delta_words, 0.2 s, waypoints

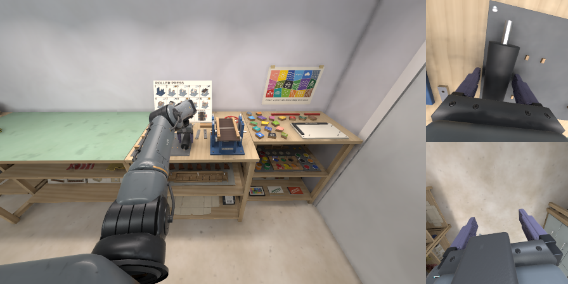R 298 343 -384, 0 100 0, 12 0 -99, 94. L -181 578 797, 0 100 0, -100 0 -1, 70. Base. Head 83 36. Camera 603, 0 59 80, 100 0 0

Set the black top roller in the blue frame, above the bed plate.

R right 0 L right 0 tipaway 0 close 40 B500500500 E500500
